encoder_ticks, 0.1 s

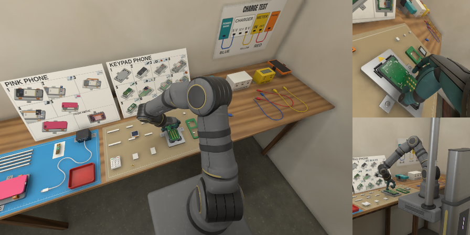R joints 16 40 39 110 115 -72 -31, 445 10 34, 1 0 -100, 3 -100 0, 23, tips 14 15 91, 13 64 92, 5 36 62. Torso joints 528. Base. Camera 11 134 692, 59 -21 -78, -33 -94 0
2229,2502,2489,3301,3362,1233,1690,23,14,15,91,13,64,92,5,36,62,528,0,0,2048

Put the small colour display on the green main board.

2160,2538,2498,3233,3375,1184,1726,25,13,14,91,13,65,91,5,36,62,528,0,0,2048
